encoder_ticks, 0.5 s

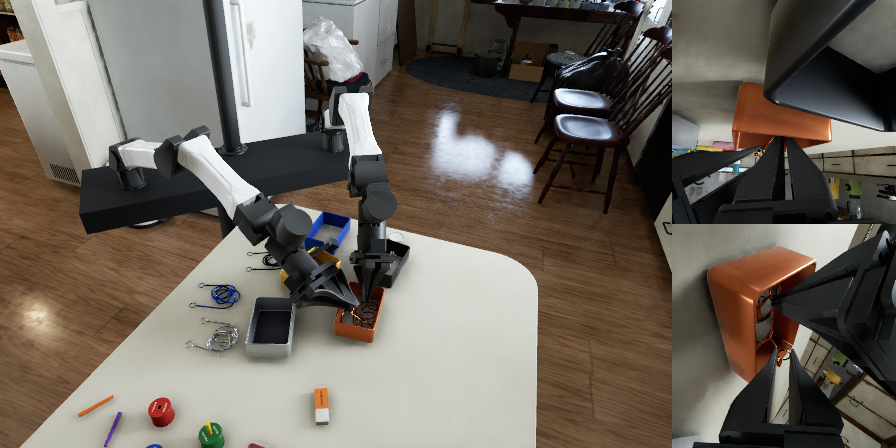R joints 27 74 41 3 91 75, 694 66 53, 79 38 -48, 30 44 85, 13. L joints 15 63 50 23 83 3, 673 109 33, 64 -29 -71, 31 95 -11, 2. Camera 1220 -210 679, -74 33 -59, 40 92 2
2355,2893,2517,2084,3086,2904,13,2223,2766,2617,2308,2998,2078,2

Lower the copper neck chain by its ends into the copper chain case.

2356,2893,2517,2084,3090,2904,28,2223,2773,2608,2310,2999,2079,14
